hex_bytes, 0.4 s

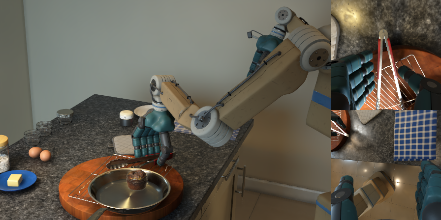R 389 627 2018, -38 91 -18, 28 30 91, 156, tips 0 -96 181, 43 93 184, 14 93 184, -14 93 184, -43 93 184. L -26 826 1692, -11 99 -3, 58 4 -81, 60, tips 0 44 181, 43 -41 184, 14 -41 184, -14 -41 184, -43 -41 184. Camera 908, 1 36 93, 100 -2 0

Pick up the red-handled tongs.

8087FD8058008008000008008008008008008008008008008008008008008008007E98018148008007FF9C0800800800800800800800800800800800800800800800
